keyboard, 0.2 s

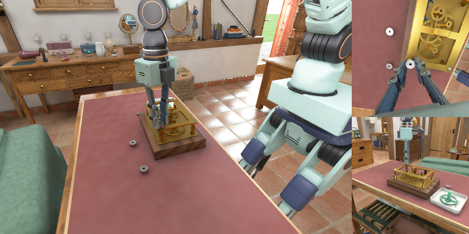R -51 290 469, 0 100 0, 69 0 73, 22. Base. Camera 428, -1 52 86, 100 1 0

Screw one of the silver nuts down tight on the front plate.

> e26 x8
